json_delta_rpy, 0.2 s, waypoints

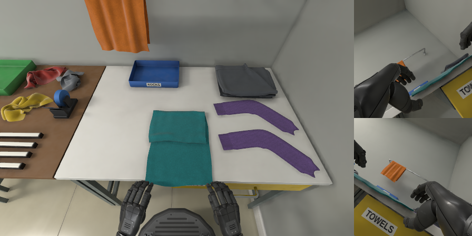R 215 -120 809, 88 28 -38, 36 11 93, 52, tips 15 13 124, 21 80 125, 4 80 125, -12 81 122, -28 82 109. L 218 101 810, 88 -29 -37, -35 12 -93, 52, tips 15 -13 124, 21 -80 125, 4 -80 125, -12 -80 121, -28 -83 109. Base. Head 0 52. Camera 64 1 1440, 61 0 -79, 0 -100 0

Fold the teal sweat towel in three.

{"right": {"position": {"x": 11.1, "y": 3.4, "z": -0.3}, "grip": 0.53, "thumb": {"thumb_x": 0.1, "thumb_y": 0.2, "thumb_z": 0.0}, "index": {"index_x": 0.0, "index_y": 0.1, "index_z": 0.0}, "ring": {"ring_x": 0.0, "ring_y": 0.2, "ring_z": 0.0}, "little": {"little_x": 0.1, "little_y": -0.2, "little_z": -0.1}}, "left": {"position": {"x": 10.1, "y": -1.6, "z": -0.4}, "thumb": {"thumb_x": 0.0, "thumb_y": -0.1, "thumb_z": 0.0}, "index": {"index_x": 0.0, "index_y": -0.1, "index_z": 0.0}, "middle": {"middle_x": 0.0, "middle_y": -0.5, "middle_z": -0.1}, "ring": {"ring_x": 0.0, "ring_y": -0.1, "ring_z": 0.0}, "little": {"little_x": -0.1, "little_y": 0.6, "little_z": 0.0}}, "base": {"forward": -0.2, "left": 0.0, "turn_left": 0.0}, "head": {"pan": 0.0, "tilt": -0.1}}
